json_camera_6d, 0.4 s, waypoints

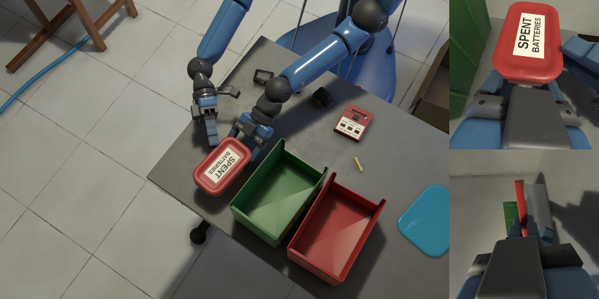R -32 -18 1290, 18 96 -21, -10 23 97, 16. L 35 19 1326, -50 82 28, -75 -58 32, 77. Camera 1249, -9 -39 -92
{"right": {"position": [-0.032, -0.018, 1.290], "rotation": [-0.979, 0.150, -0.138, -0.102, 0.225, 0.969], "gripper": 0.016}, "left": {"position": [0.035, 0.019, 1.326], "rotation": [-0.425, 0.049, -0.904, -0.752, -0.575, 0.322], "gripper": 0.077}}

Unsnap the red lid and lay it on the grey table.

{"right": {"position": [-0.034, -0.025, 1.274], "rotation": [-0.979, 0.152, -0.136, -0.100, 0.223, 0.970], "gripper": 0.000}, "left": {"position": [0.038, 0.022, 1.336], "rotation": [-0.438, 0.067, -0.896, -0.750, -0.577, 0.324], "gripper": 0.067}}
